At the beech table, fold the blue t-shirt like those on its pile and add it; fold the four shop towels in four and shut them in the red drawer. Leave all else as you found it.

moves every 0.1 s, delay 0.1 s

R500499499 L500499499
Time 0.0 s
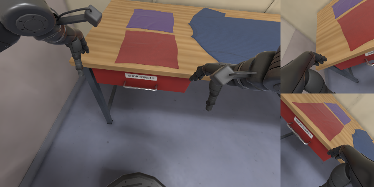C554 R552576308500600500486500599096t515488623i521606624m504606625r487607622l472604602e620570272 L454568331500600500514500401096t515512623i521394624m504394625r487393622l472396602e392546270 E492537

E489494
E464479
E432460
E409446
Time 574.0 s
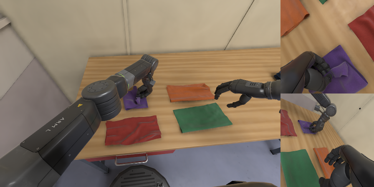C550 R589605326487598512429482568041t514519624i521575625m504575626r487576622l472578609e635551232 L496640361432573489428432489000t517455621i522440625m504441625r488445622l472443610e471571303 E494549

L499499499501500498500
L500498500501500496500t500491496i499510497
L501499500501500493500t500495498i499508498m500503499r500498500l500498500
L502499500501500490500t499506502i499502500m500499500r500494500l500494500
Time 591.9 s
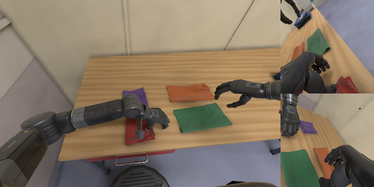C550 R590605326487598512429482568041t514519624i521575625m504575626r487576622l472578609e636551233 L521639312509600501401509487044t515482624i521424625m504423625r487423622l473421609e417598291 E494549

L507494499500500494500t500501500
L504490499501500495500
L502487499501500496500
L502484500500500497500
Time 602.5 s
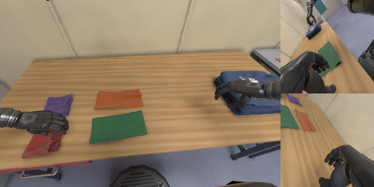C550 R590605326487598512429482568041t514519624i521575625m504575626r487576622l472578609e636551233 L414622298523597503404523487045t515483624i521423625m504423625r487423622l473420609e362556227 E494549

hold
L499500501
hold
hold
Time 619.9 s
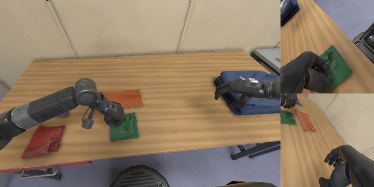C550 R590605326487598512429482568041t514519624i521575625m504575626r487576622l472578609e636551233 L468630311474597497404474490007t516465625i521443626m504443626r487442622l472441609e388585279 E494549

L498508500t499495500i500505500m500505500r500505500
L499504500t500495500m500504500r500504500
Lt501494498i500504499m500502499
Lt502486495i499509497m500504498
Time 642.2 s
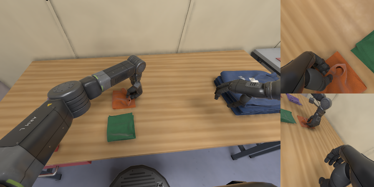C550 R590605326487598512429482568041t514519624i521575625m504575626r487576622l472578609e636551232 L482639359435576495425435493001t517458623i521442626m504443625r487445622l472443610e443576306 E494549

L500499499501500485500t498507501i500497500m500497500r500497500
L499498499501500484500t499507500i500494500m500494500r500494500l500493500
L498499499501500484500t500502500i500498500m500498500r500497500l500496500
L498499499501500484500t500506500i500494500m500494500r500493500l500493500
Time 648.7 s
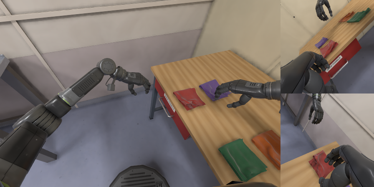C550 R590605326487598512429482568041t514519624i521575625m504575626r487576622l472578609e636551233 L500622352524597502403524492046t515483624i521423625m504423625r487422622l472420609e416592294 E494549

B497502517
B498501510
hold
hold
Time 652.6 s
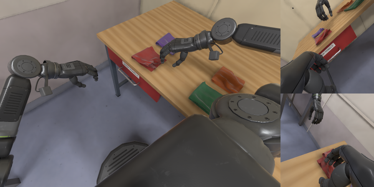C560 R540600350483598505405482526041t514519624i521575625m504575626r487576622l472578609e622537290 L448617330520597513419524447046t515483624i521423625m504423625r487422622l472420609e405600242 E466554

L509506500501498498500
L514509500502498498500t500502500i500498500m500498500r500498500l500498500
L520512501502497497500m500499500
L523515502503496497500t500502500i500498500m500498500r500498500l500498500
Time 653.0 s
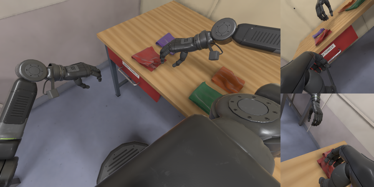C560 R540600350483598504405482526041t514519624i521575625m504575626r487576622l472578609e622537290 L452620331522596516421527445048t515485624i521421625m504421625r487421622l472419610e407602241 E466554

L526517503503495496500
L527517505503495496500t500502500i500498500m500498500r500498500l500498500
L526517508503495495500
L525517510504495496500t500503500i500498500m500498500r500498500l501498500
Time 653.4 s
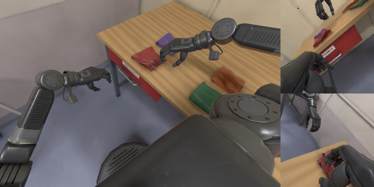C560 R539600350483598504405482526041t514519624i521575625m504575626r487576622l472578609e622537290 L463627333526594521426533441052t515486624i521419625m504419625r487419622l472416610e413608239 E466554

L523518511504495496500
L522516513504495496500
L521516516
L521516517501498498500
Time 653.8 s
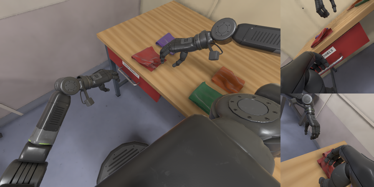C560 R539600350483598504405482526041t514519624i521575625m504575626r487576622l472578609e622537290 L472633338529592526432539438056t515489624i521418625m504418625r487418622l473415610e421613239 E466554

L521515519501499499500
L521514519501500499500e516494517
L520513519e511490520
L519511517501500500500e508488519
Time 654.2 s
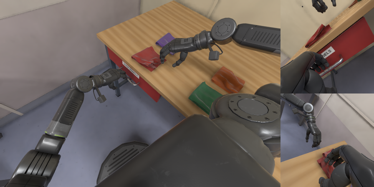C560 R539600350483598504405482526041t514519624i521575625m504575626r487576622l472578609e622537290 L480640346531591528433541438056t515489624i521418625m504418625r487417622l473415610e429613245 E466554

L516508515e507488517
L513506512e505488515
L508504508e503491511
L505502505e501494508
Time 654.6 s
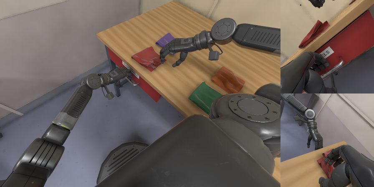C560 R539600350483598504405482526041t514519624i521575625m504575626r487576622l472578609e622537290 L488644353531591528433542438056t515489624i521418625m504418625r487417622l473415610e431608252 E466554

R499499499 Le501496504
hold
hold
hold
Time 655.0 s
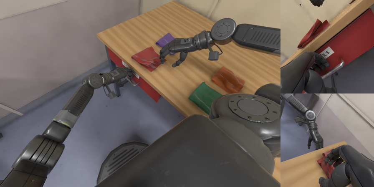C560 R539601350483598504405482526041t514519624i521575625m504575626r487576622l472578609e622537290 L489645354531591529433542438056t515489624i521418625m504418625r487417622l473415610e431606254 E466554

hold
L500500499
L500503499
L499505499e499498502
L499505499e498497503
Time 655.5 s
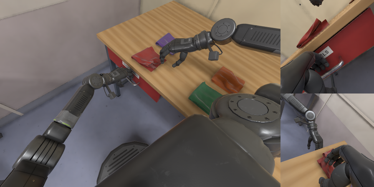C560 R539601350483598504405482526041t514519624i521575625m504575626r487576622l472578609e622537290 L489646354531591528433542438056t515489624i521418625m504418625r487417622l473415610e432606254 E466554

L499505500e499498503
L500505499e502499502
L500505499e502499502
L500505499e502499501
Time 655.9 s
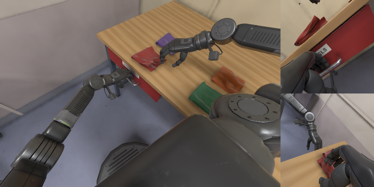C560 R539600350483598504405482526041t514519624i521575625m504575626r487576622l472578609e622537290 L489648354531591528433542438056t515489624i521418625m504418625r487417622l473415610e431606254 E466554

L500506499e502500501
L499505499e502500501
L499505499e502500501
L500505499e502499502
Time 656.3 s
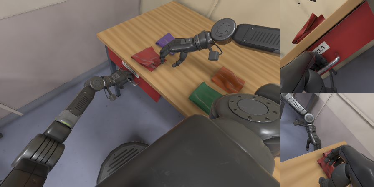C560 R539601350483598504405482526041t514519624i521575625m504575626r487576622l472578609e622537290 L489651354531591529433542438056t515489624i521418625m504418625r487417622l473415610e431606254 E466554

L500505500e501498503
L499503500e501498502
Le501499501
Ll499500500
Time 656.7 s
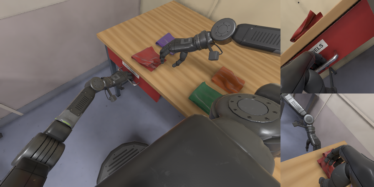C560 R539601350483598504405482526041t514519624i521575625m504575626r487576622l472578609e622537290 L489653354531591529433542438056t515489624i521418625m504418625r487417622l473415609e432605255 E466554

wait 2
L499499499
L498499498l500501499
L496500496e494498500
L495500495e491498499
L494499495e491498498
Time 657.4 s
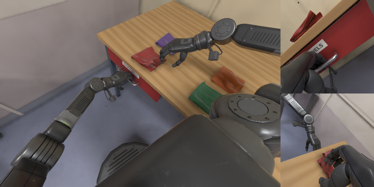C560 R539601350483598504405482526041t514519624i521575625m504575626r487576622l472578609e622537290 L488653353531591528433542438056t515489624i521417625m504418625r487417622l472413608e431605255 E466554

L494499494l501503501e492500497
L493499494e493500497
L494499494i500502501l501504501e494501496
L494499494e495501496
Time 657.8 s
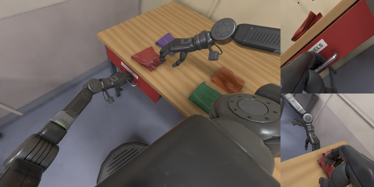C560 R539601350483598504405482526041t514519624i521575625m504575626r487576622l472578609e622537290 L487653352531591528433542438057t515489624i521417625m504418625r487417622l472413608e427604254 E466554

L494500494l501504501e495502496
L494500494l501504501e495502496
L494500494i500502500l501504501e495502496
L494500494e495501496
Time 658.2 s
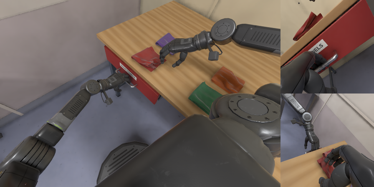C560 R539601350483598504405482526041t514519624i521575625m504575626r487576622l472578609e622537290 L485653350531591528433542438057t515489624i521417626m504418625r487417622l472414609e425605252 E466554

L494500494l501504501e495501496
L494500495i500502499e495502496
L494500495l500504501e495502496
L494500494
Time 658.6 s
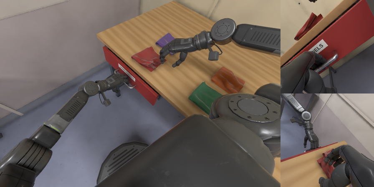C560 R539601350483598504405482526041t514519624i521575625m504575626r487576622l472578609e622537290 L483653348531591529433542439056t515489624i521418626m504418625r487417622l473415609e423605250 E466554

L493500494
L494500494
L494500494l501504500
L494500494i499500500
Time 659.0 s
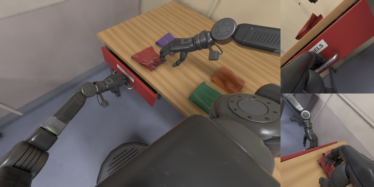C560 R539600350483598504405482526041t514519624i521575625m504575626r487576622l472578609e622537290 L481652346531591529433542439056t515489624i521419625m504418625r487417622l472415609e420606249 E466554

L493500495
L494500495
L495500495i500500501
hold
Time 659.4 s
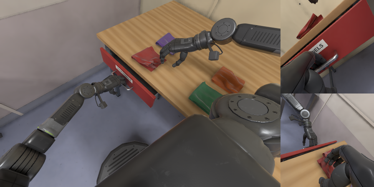C560 R539600350483598504405482526041t514519624i521575625m504575626r487576622l472578609e622537290 L479652345531591528433542439056t515489624i520419625m504418625r487417622l473415609e419606247 E466554

L497500498l500504501
hold
Li501500500
hold
L498500498
L497500497500500500500
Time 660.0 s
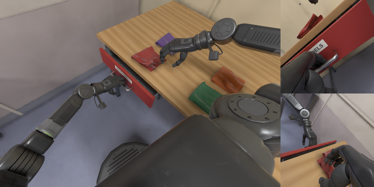C560 R539600350483598504405482526041t514519624i521575625m504575626r487576622l472578609e622537290 L479652344531591529433542439056t515489624i521417626m504418625r487417622l473415609e418606246 E466554

L495500495i500501499
L492500492
L489500489
L486500487
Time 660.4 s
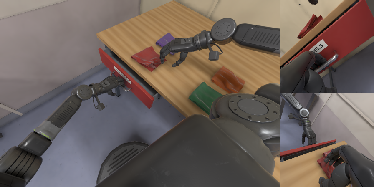C560 R539600350483598504405482526041t514519624i521575625m504575626r487576622l472578609e622537290 L477652343531591528433542439056t515489624i521418625m504418625r487417622l472415609e417606245 E466554

L484500485
L482500484
L482500484
L482500484l501504500
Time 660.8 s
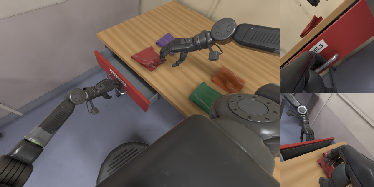C560 R539600350483598504405482526041t514519624i521575625m504575626r487576622l472578609e622537290 L471652337531591528433542439056t515489624i521418625m504418625r487417622l472415609e412607240 E466554

L482500484
L482500484i499500501e486498484
L482500484
L482500483
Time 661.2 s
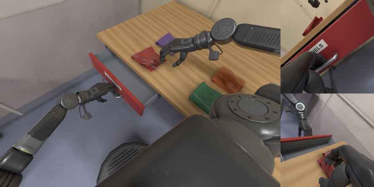C560 R539600350483598504405482526041t514519624i521575625m504575626r487576622l472578609e622537290 L465652331530591528433542439056t515489624i521418625m504418625r487417622l473415609e407607233 E466554

L482500483500499499500
L482500484i501501499
L482500484
L483500485
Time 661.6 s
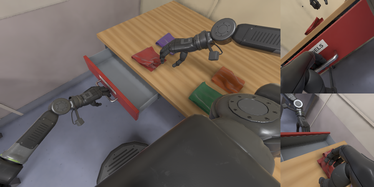C560 R539601350483598504405482526041t514519624i521575625m504575626r487576622l472578609e622537290 L458653325531591529433542439056t515489624i521418625m504418625r487417622l473415609e402607227 E466554

L485500487l500504501
L487500489
L490500492
L493500494
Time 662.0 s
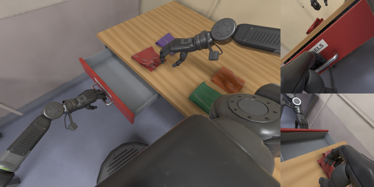C560 R539600350483598504405482526041t514519624i521575625m504575626r487576622l472578609e622537290 L453653321531591529433542439056t515489624i521418625m504418625r487417622l473415609e400607221 E466554

Li500500501
hold
L498500499
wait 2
Ll499503501
L497500497500500500500i499500499
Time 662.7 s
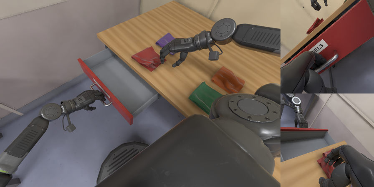C560 R539600350483598504405482526041t514519624i521575625m504575626r487576622l472578609e622537290 L452653320531591529433542439056t515489624i521417626m504418625r487417622l473415609e399607220 E466554

L496500496
L494500495i499501499l500504501
L494500495i500501500
L493500495l500505501
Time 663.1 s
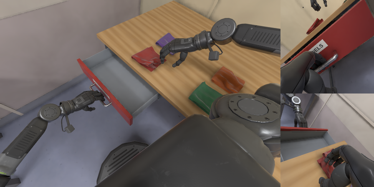C560 R539601350483598504405482526041t514519624i521575625m504575626r487576622l472578609e622537290 L451652318531591528433542439056t515489624i520417625m504418625r487417622l472414609e398606219 E466554

L494500495
L494500495
L494500495
L493501495
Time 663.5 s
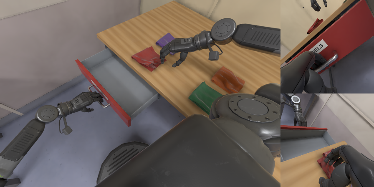C560 R539601350483598504405482526041t514519624i521575625m504575626r487576622l472578609e622537290 L449652317531591529433542439056t515489624i521418625m504418625r487417622l472415610e398606217 E466554

L493501494l501505500
L493500494i501501501
L493500494
L494500495
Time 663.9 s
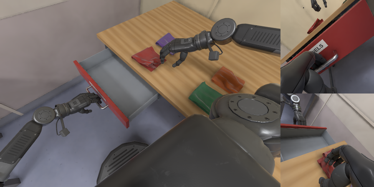C560 R539601350483598504405482526041t514519624i521575625m504575626r487576622l472578609e622537290 L447652315531591529433542439056t515489624i521418626m504418625r487417622l473416609e397606215 E466554

L494500495e496497496
L494500495i499500499
L493500495
L494500494l500503501
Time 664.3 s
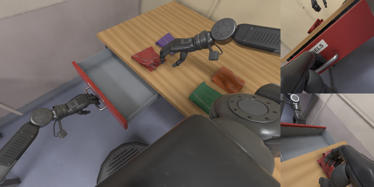C560 R539601350483598504405482526041t514519624i521575625m504575626r487576622l472578609e622537290 L446652313531591528433542439056t515489624i521418625m504418625r487417622l473416609e395605214 E466554

L494500494
L494500495
L494500495
L494500495
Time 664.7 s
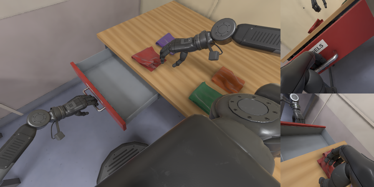C560 R539600350483598504405482526041t514519624i521575625m504575626r487576622l472578609e622537290 L444652312531591528433542439056t515489624i521418625m504418625r487417622l473415609e395605212 E466554

L493500495i501500501
L493500495
L493500494
L494501494i500501500
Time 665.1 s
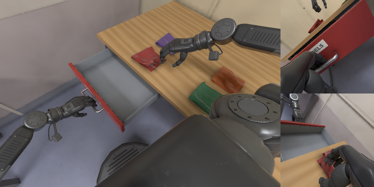C560 R539600350483598504405482526041t514519624i521575625m504575626r487576622l472578609e622537290 L442652310531591528433542439057t515489624i521417626m504418625r487417622l473415609e394605210 E466554

L494501495l500504500
L494500495
L493500494i500501500
L493500494
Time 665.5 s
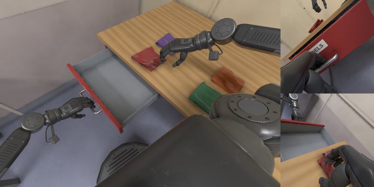C560 R539601350483598504405482526041t514519624i521575625m504575626r487576622l472578609e622537290 L440652308531591528433542439056t515489624i521417626m504418625r487417622l473415609e394604208 E466554

L494500495i499501500
L494500495
L494500495
L493500495
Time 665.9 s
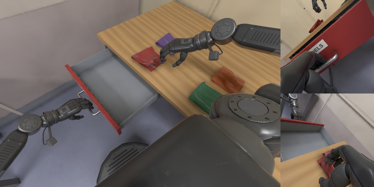C560 R539600350483598504405482526041t514519624i521575625m504575626r487576622l472578609e622537290 L438653307531591528433542439056t515489624i521418626m504418625r487417622l473415609e393604206 E466554

L493500495i500501499
L494500495
L494500495
L494500495l499503501
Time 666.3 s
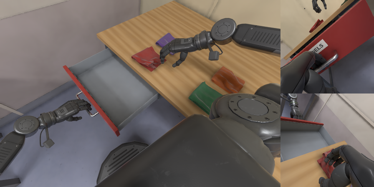C560 R540600350483598504405482526041t514519624i521575625m504575626r487576622l472578609e622537290 L436653305531591529433542439056t515489624i521418625m504418625r487417622l473415609e393604205 E466554

L493500495
L493500494
L493500495i501500501l500504501
L493500495
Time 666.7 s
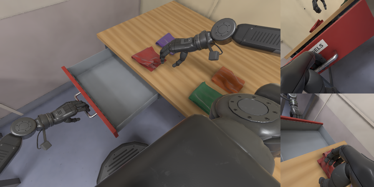C560 R540600350483598504405482526041t514519624i521575625m504575626r487576622l472578609e622537290 L435653303531591528433542439056t515489624i521418625m504418625r487417622l472415609e392603203 E466554

L494500495
L493500495l500505501
L493500495i500501500
L493501495
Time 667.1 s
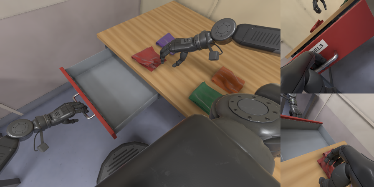C560 R540600350483598504405482526041t514519624i521575625m504575626r487576622l472578609e622537290 L433652302531591529433542439056t515489624i522417626m504418625r487417622l473415609e392603201 E466554

L493501494
L493501494
L494500495i499501500
L494500495
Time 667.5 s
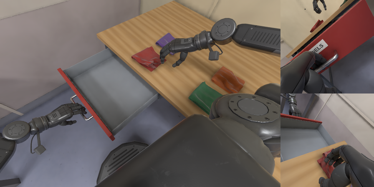C560 R540600350483598504405482526041t514519624i521575625m504575626r487576622l472578609e622537290 L431652300531591529433542439056t515489624i521418626m504418625r487417622l473415610e391602199 E466554

L493500495
L493501495e497496495
L493501495500499499500l500504500
L493500495
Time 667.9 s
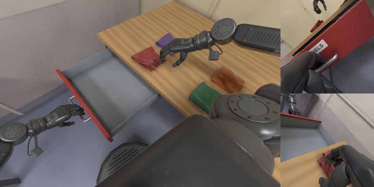C560 R540600350483598504405482526041t514519624i521575625m504575626r487576622l472578609e622537290 L429652298531591529433542439056t515489624i521418626m504418625r487417622l472415610e391602198 E466554

L493501495
L494500495
L495500497
hold
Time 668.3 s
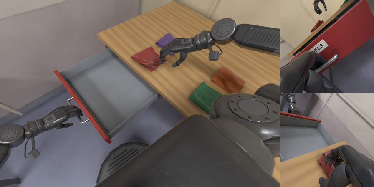C560 R540601350483598504405482526041t514519624i521575625m504575626r487576622l472578609e622537290 L427652297531591529433542439056t515489624i521418626m504418625r487417622l473416609e390601196 E466554

hold
R497499503500501500500 L498500499500499500500
R493498506500503499500m500499500r500499500l500499500
R488497513499506498500
